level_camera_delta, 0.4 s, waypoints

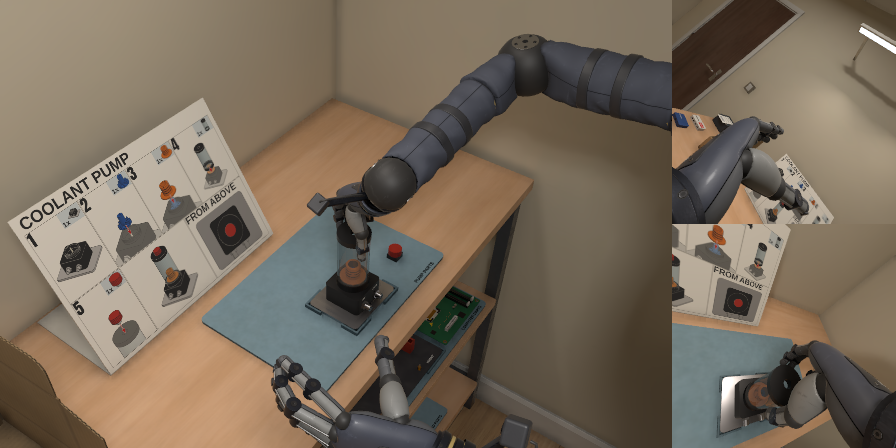R 32 851 889, 0 100 0, -32 0 95, 66, tips 14 7 124, 24 87 125, 7 88 125, -10 41 61, -22 40 55. L 2 633 478, -40 -12 91, 89 19 42, 96, tips 15 12 123, 21 -106 124, 4 -106 125, -13 -107 122, -28 -104 102. Camera 1860, 0 68 74, 100 0 0

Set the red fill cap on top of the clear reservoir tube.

R500499500499399500498t501501500i500500500m500499500r500500503l500500503 L500500501
